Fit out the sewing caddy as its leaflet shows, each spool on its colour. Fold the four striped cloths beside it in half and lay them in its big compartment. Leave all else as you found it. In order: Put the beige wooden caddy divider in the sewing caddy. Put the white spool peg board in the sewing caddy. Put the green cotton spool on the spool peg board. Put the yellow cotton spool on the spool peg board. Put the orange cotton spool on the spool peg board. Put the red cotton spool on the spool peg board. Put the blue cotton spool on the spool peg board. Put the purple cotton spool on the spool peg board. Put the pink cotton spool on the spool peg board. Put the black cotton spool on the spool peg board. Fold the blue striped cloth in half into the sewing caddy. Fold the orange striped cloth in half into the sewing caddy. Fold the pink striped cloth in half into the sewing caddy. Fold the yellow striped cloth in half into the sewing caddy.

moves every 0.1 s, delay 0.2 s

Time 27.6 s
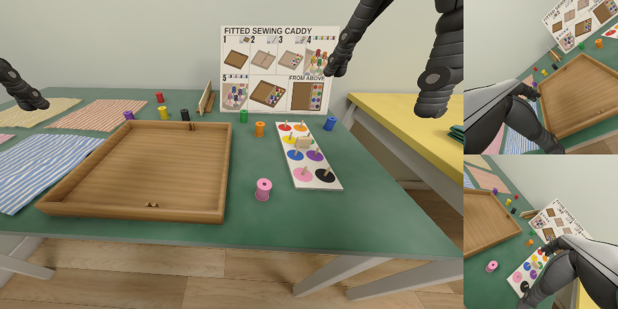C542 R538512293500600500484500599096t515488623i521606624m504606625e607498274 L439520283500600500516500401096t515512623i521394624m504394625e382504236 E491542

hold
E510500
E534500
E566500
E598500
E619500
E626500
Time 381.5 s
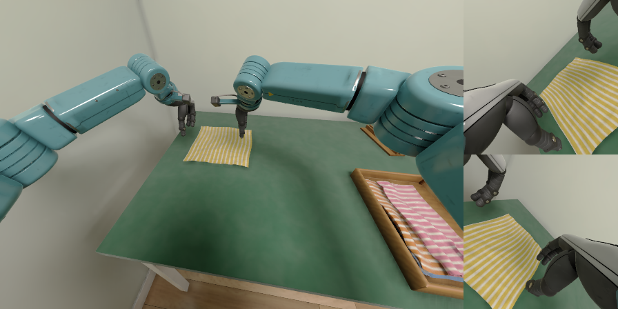C542 R509574366500600500504500600046t515516624i521577625m504577625e567525297 L462574372500600500479500402046t515503624i521442626m504441625e412541293 E500542

Rt500487500i501495501m499495501
Rt500491500i500495501m500494501
Rt500494500i500495501m500494501
Ri499494500m501493500
Ri499492499m500492499
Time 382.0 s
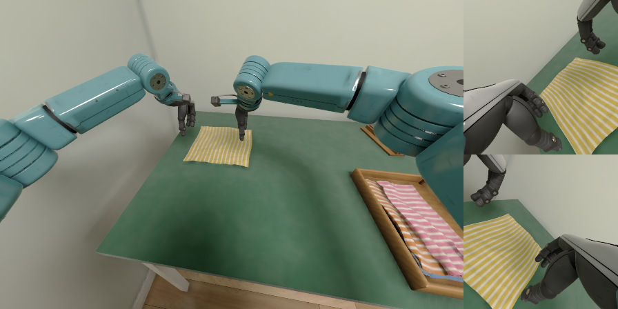C542 R509574366500600500504500600055t515499625i522570627m504569627e567525297 L462574372500600500479500402046t515503624i521442626m504441625e412541293 E500542

Ri499491498m500492498
Ri500492499
Ri500495499m500496499
hold
hold
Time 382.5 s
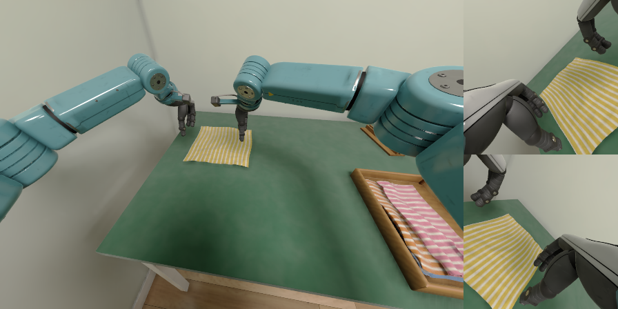C542 R509574366500600500504500600046t515498625i521559626m504559625e567525297 L462574372500600500479500402046t515503624i521442626m504441625e412541293 E500542

R501505504 L501505504
R503510509 L503511509
R504516514501501500500 L505517514501500500500
R505520516 L506520517
R505522517 L506521518501499500500
R505521518501501500500 L506521518501499500500
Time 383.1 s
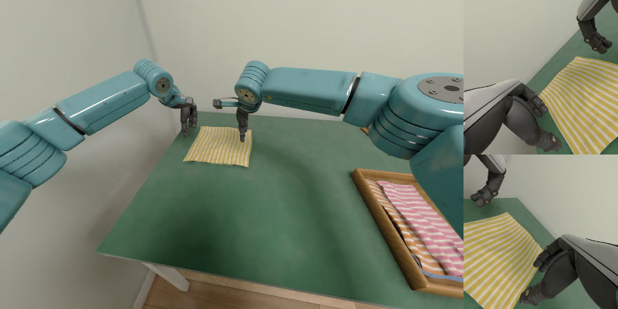C542 R511579370500600500505499600045t515498625i521558625m504558625e565529298 L463580376500600500479500402046t515503624i521442626m504441625e416543294 E500542

R505521518 L506522518502500500500
R504521517 L505521517
R504521513501500500500 L504521513
R502519508 L503520508501499500500
R501516503 L501516504
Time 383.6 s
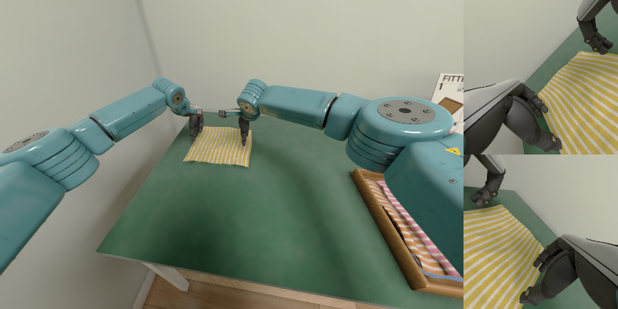C542 R513591379500600501506499600045t515498625i521558625m504558625e559537299 L466591386500600502479502402046t515503624i521442626m504441625e428548297 E500542

R500513501 L500513502
R500510500 L500510500
R500507500 L500508500
R500506500 L500506500
R500505500 L500505500
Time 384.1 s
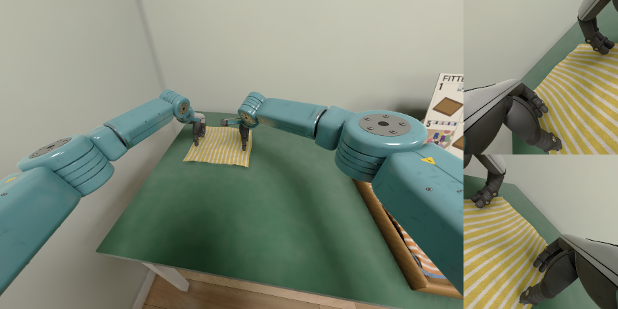C542 R514598381500600502506498600045t515498625i521558625m504558625e558540299 L467598387500600503480503402046t515503624i521442626m504441625e430551297 E500542

R500504500 L500504500
R500503500 L500503500
R500503500 L500502500
L500502500
hold
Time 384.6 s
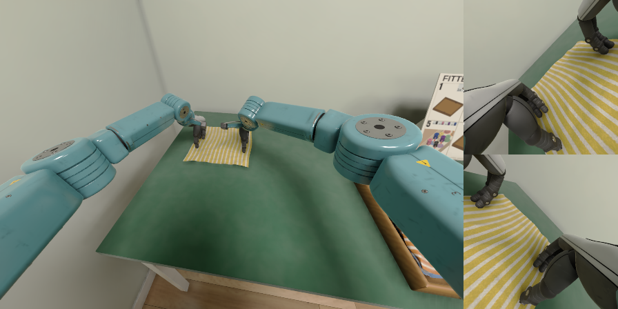C542 R514600381500600502506498600045t515498625i521558625m504558625e558542299 L467601387500600503480503402046t515503624i521442626m504441625e430552297 E500542

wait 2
Lt500488500
Lt500478501
hold
Lt501481500
hold
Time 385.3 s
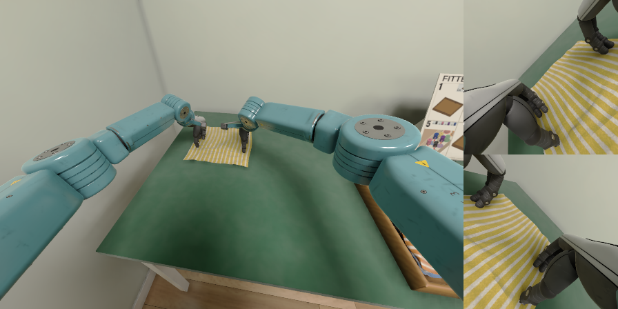C542 R514600381500600502506498600045t515498625i521558625m504558625e558542299 L467601387500600503480503402035t514491625i521442626m504441625e430552297 E500542

hold
Lt501491499
Lt501487499
hold
hold
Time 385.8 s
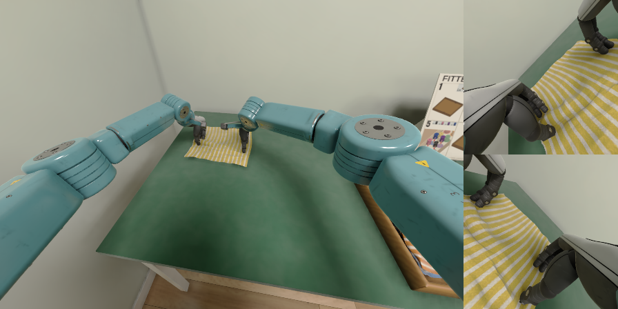C542 R514600381500600502506498600045t515498625i521558625m504558625e558542299 L467601387500600503480503402024t515481625i521442626m504441625e430552297 E500542

hold
Lt500497499
Lt499501500
Rt500515500 Lt499506500
R500501500t499521501 Lt499509501
Rt500520500 Lt499510501
Rt500517499 Lt500508501
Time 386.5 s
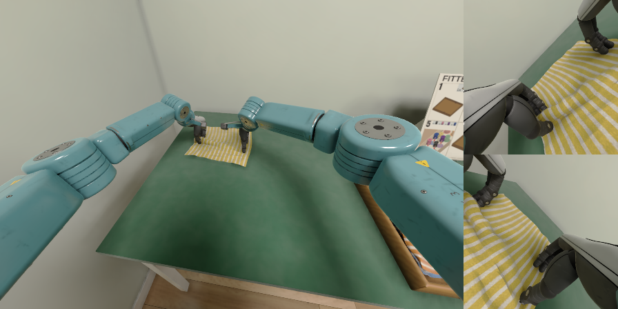C542 R514600381500600502506498600041t515502625i521558625m504558625e558542299 L467601387500600503480503402019t515476624i521442626m504441625e430552297 E500542

Rt501512499
Lt501504501
Lt501502501
Lt501501501
Lt501500500
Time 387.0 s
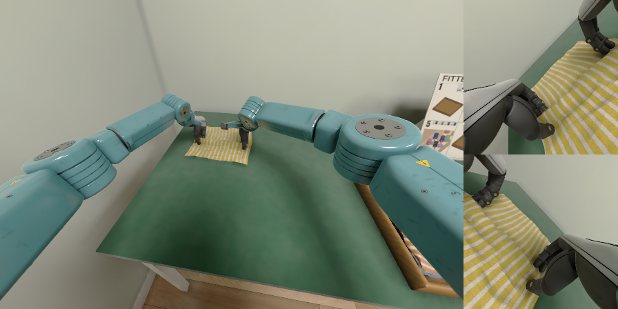C542 R514600381500600502506498600024t515519625i521558625m504558625e558542299 L467601388500600503480503402023t515480625i521442626m504441625e430552297 E500542

Lt501500500
Lt501499500
Lt501499500
hold
Lt501489499
Lt498490500
Lt496490500
Lt495494500
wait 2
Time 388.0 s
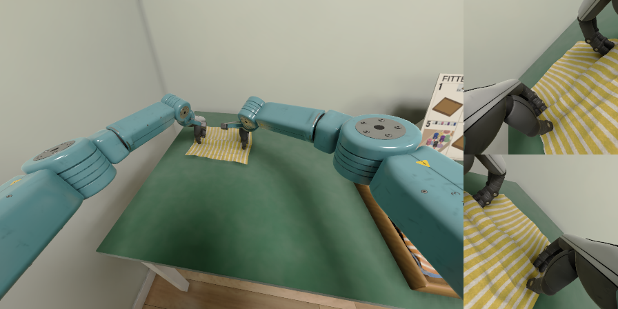C542 R514600381500600502506498600023t515520625i521558625m504558625e558542299 L467600387500600503480503402016t513473626i521442626m504441625e430552297 E500542

Lt499498500
Lt501498500
Lt503499500
Lt504499500
Lt505499500
Lt505499500
hold
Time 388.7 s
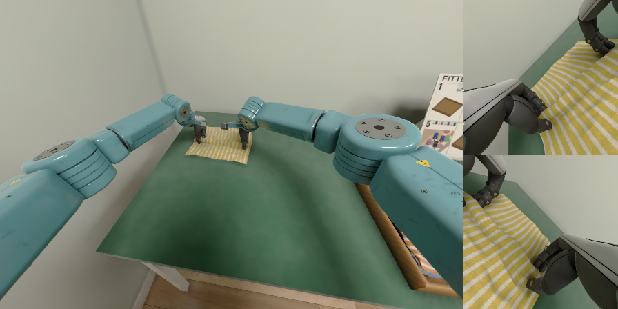C542 R514600381500600502506498600023t515520625i521558625m504558625e558542299 L467600387500600503480503402015t513471626i521442626m504441625e430552297 E500542

hold
Rt499510500 Lt503499500
Rt499512500 Lt502499500
Rt499513499 Lt501499500
Rt501514498
Rt502515498 Lt500499500
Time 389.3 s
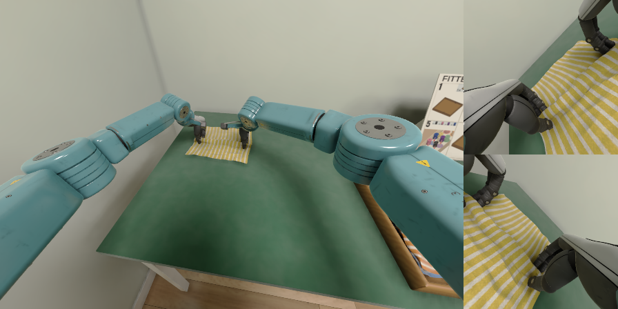C542 R514600381500600502506498600016t514527625i521558625m504558625e558542299 L466600388500600503480503402015t514471626i521442626m504441625e430552297 E500542

Rt502514498 Lt500498500
Rt502513497 Lt499498500
Rt502511497
Lt500498499
hold
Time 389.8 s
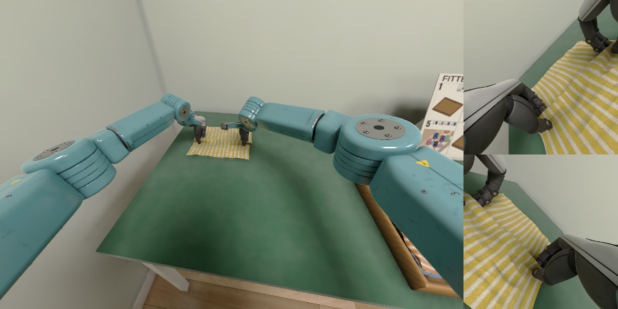C542 R514600381500600502506498600000t516542623i521558625m504558625e558542299 L467600387500600503480503402015t513471626i521442626m504441625e430552297 E500542

hold
Lt501498500
Lt502498500
L500502501
L500501501t503499500
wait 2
Lt505481495
Lt504481495
L500500500t502483495
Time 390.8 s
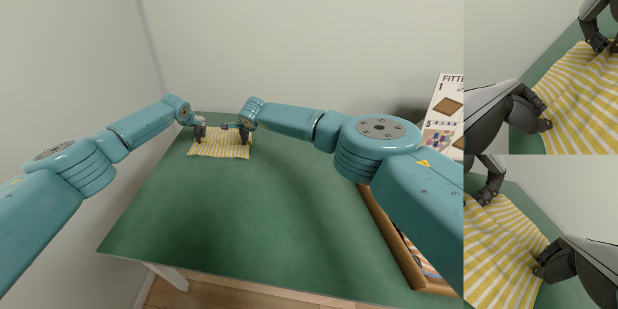C542 R514600381500600502506498600000t516545622i521559626m504559626e558542299 L467600387500600503480503402012t515469625i521442626m504441625e430552297 E500542

hold
hold
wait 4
R500500500 L500499500
R500498500 L500497500
R500495500 L500495500
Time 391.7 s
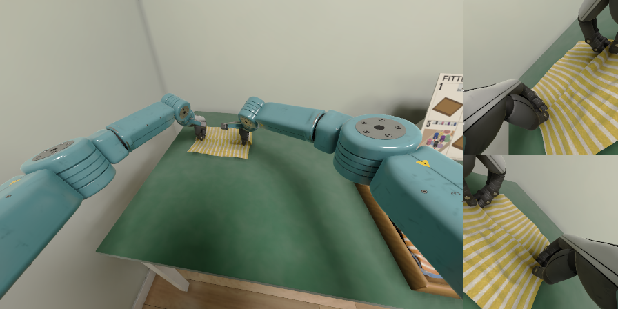C542 R514600381500600502506498600000t516545622i521559626m504559626e558542299 L467600387500600503480503402000t517454621i521441626m504441625e430552297 E500542

R500492500 L500493500
R500490500 L500491500
R500489500 L500490500
R500490501 L500490499
R500491501 L500491499
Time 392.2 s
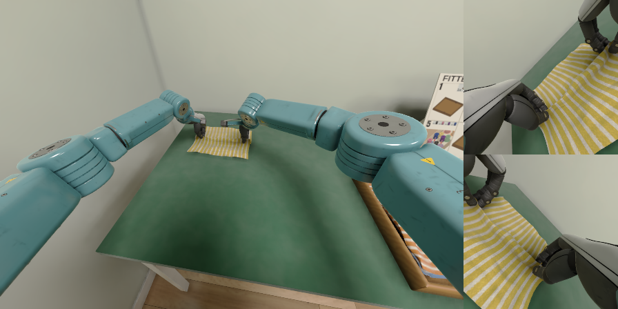C542 R514597381500600502506498600000t517545622i521560626m504559626e559540299 L467597387500600503480503402000t517454621i521441626m504441625e429551297 E500542

R499495500 L500495500
hold
R500500500
hold
hold
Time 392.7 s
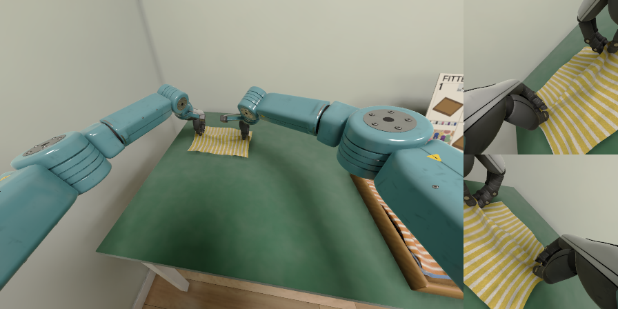C542 R514594381500600502506498600000t517546622i521560626m504559626e559538299 L467594387500600503480503402000t517454621i521441626m504441625e429549297 E500542

hold
R500493499 L500492500500501500500
R500484498 L500483500499502500500
R500474498 L500474499499503500500e500483501
R500468498500499500500 L500469499499504500500
R500466496 L499466499500504500500
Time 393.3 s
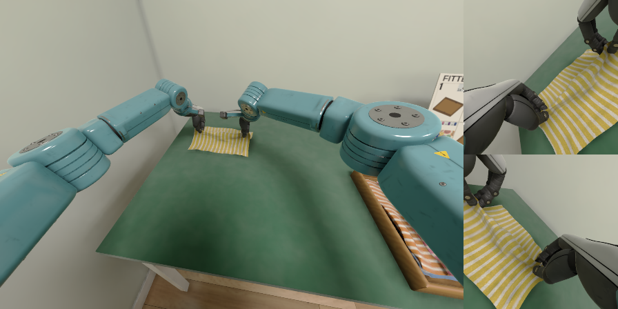C542 R514587380500600502506498600000t517546622i521560626m504558626e560535299 L467587387501600502477502403000t517454621i521441626m504441625e429545297 E500542

R499467493499500500500 L500467497500504500500
R498469489499502500500 L500469495499505500500
R497472483499504500500 L500472492499507500500
R497479475500507500500 L500478488500510501500
R496485469500509500500 L499484485500512500500
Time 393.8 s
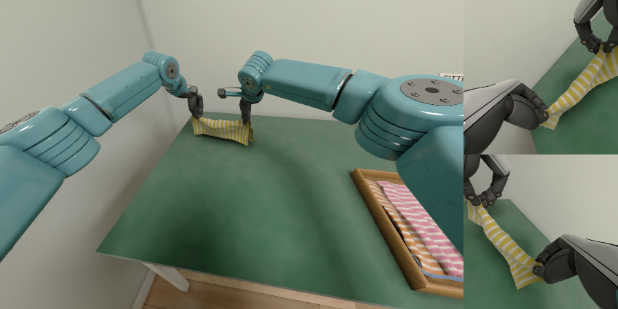C542 R513571375500600501508499600000t517546622i521560626m504558626e562525298 L467571385501600501468501405000t517454621i521441626m504441625e428537297 E500542

R495489465499509500500 L499489483499513500500
R495491464499509500500 L500492482499513500500
R494493464499510500500 L501493481499513500500
R494493464499510500500 L501494481499513500500
R493493464499510500500 L502493481499513500500
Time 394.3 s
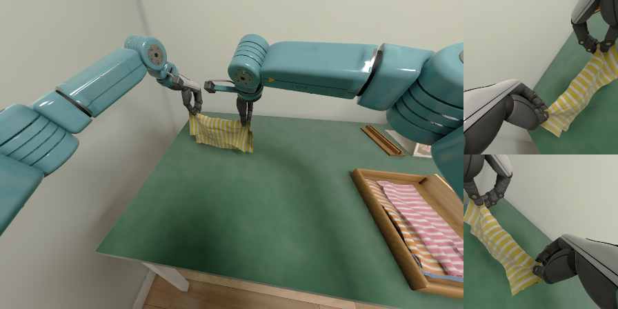C542 R510564357500600501525499597000t517546622i521560626m504558626e568517295 L467564376500600501447501415000t517454621i521441626m504441625e420537296 E500542

R493493465499510500500 L502493481499513500500
R492493465499510500500 L502493481499513500500e489497496
R491493465499511500500 L502493481500512500500
R491493465499512500500 L503492481500511500500
R491492465499512500500 L504492480500511500500
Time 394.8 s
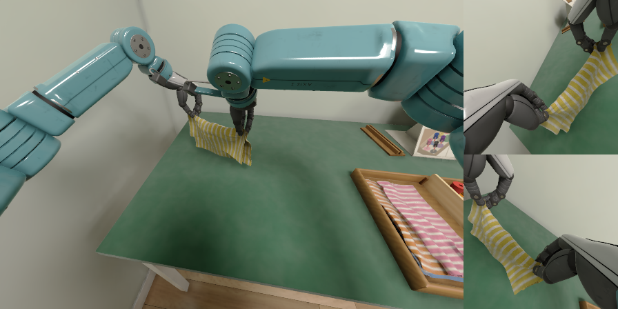C542 R507561338500600501543499590000t517546622i521560626m504558626e566511293 L468560365500600500429500430000t517454621i521441626m504441625e413537293 E500542

R491492466500511500500e484480491 L504493480499512500500
R491493467500511500500e484473486 L504493480499512500500
R492494469499510500500e483474485 L503493482500510500500
R493495474499509500500e484480487 L503494484500509500500
R494495480499507500500e487483488 L503496487499507500500
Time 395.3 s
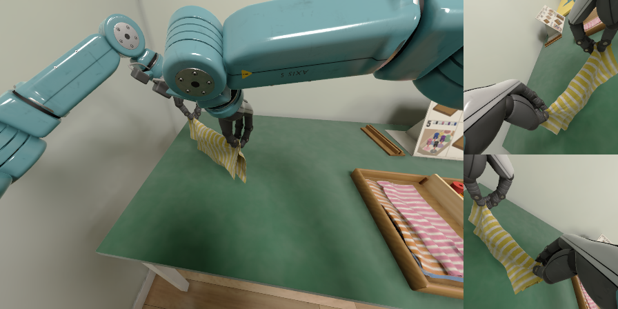C542 R502557320500600501560500580000t517546622i521560626m504558626e558501288 L470556355500600500416500446000t517454621i521441626m504441625e410537292 E500542

R496496485499505500500e490488491 L502497490499505500500
R498498492500503500500
R499500498 L501500499500501500500
hold
L500500500
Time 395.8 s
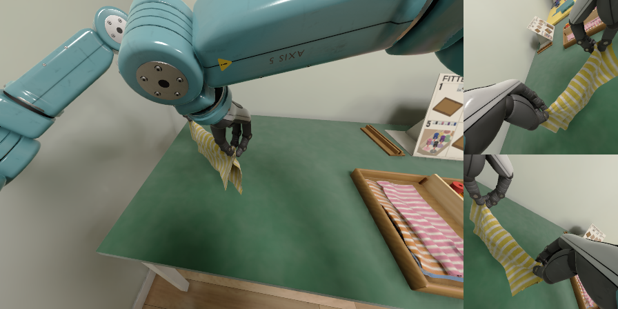C542 R500555313500600501567500574000t517546622i521560626m504558626e554496284 L471555351500600500412500453000t517454621i521441626m504441625e409537291 E500542

hold
hold
hold
hold
hold
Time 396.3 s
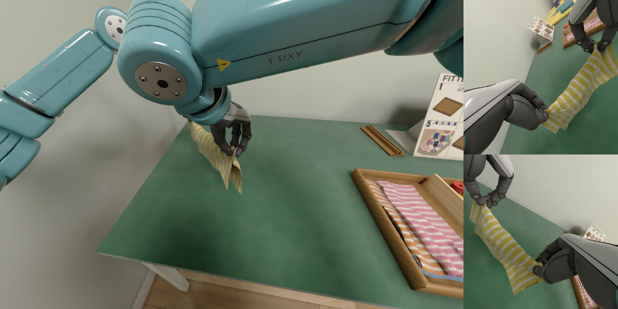C542 R500555313500600500567500574000t517546622i521560626m504558626e554496284 L471555351500600500412500453000t517454621i521441626m504441625e409537291 E500542

hold
hold
hold
hold
hold
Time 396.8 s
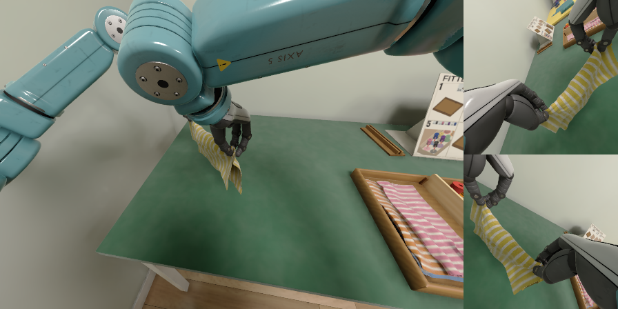C542 R500555314500600500567500574000t517546622i521560626m504558626e554496284 L471555351500600500412500453000t517454621i521441626m504441625e409537291 E500542

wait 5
R500498500 L500496500
R500496500 L500493500
R500495500 L500491500
R500496500 L500492500
R500497500
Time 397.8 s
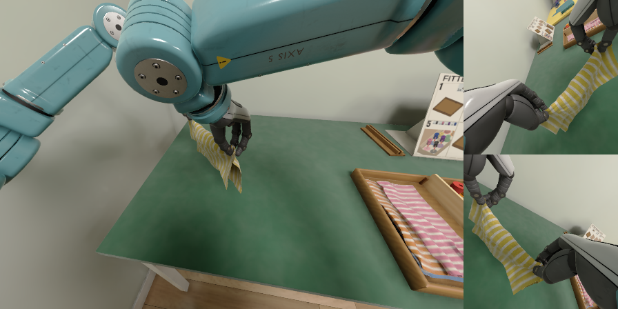C542 R500555314500600500567500574000t517546622i521560626m504558626e554495284 L471554351500600500412500453000t517454621i521441626m504441625e409536291 E500542

hold
hold
hold
hold
B500499496
B500495484
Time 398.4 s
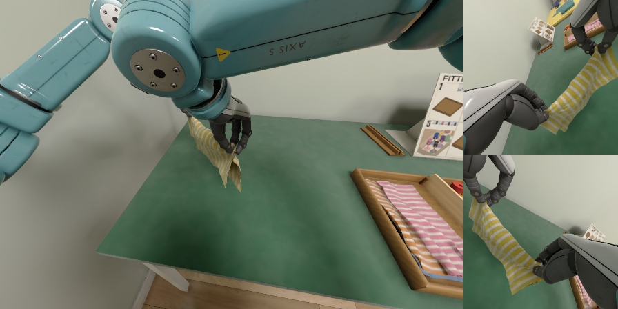C542 R500553314500600500567500574000t517546622i521560626m504558626e554495284 L471552351500600500412500453000t517454621i521441626m504441625e410535292 E500542

B500490468
B500485454
B499482443
B499480436
B499479433
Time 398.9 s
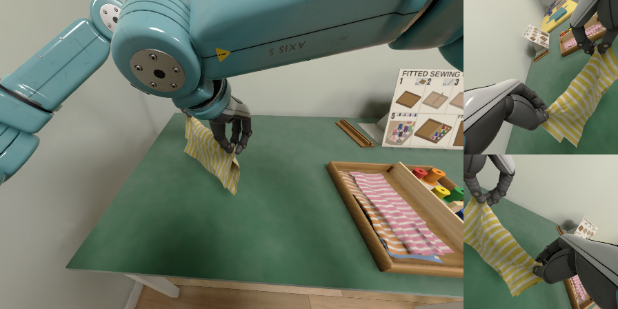C542 R500553314500600500567500574000t517546622i521560626m504558626e551495285 L471552351500600500412500453000t517454621i521441626m504441625e406535289 E500542

B499480436
B499482443
B500486454
B500491467
L499500500 B500495483
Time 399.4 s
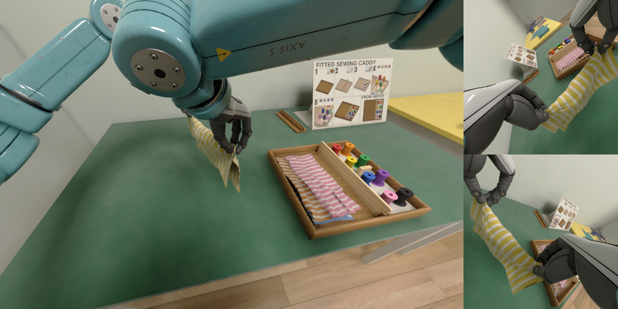C542 R500553314499600500567500575000t517546622i521560626m504558626e552495285 L471552351500600500412499453000t517454621i521441626m504441625e407535290 E500542

B500497491
B502496484
B504492468
B506487453
B507483441
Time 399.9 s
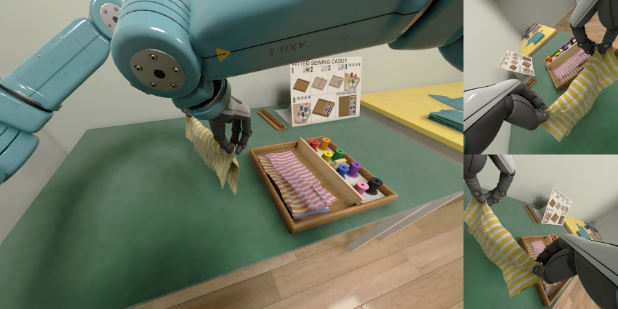C542 R500553314500600500567500575000t517546622i521560626m504558626e553495284 L471552351500600500412500453000t517454621i521441626m504441625e409535290 E500542

B508482435
B508482434
B507482437
B506484444
B505488456
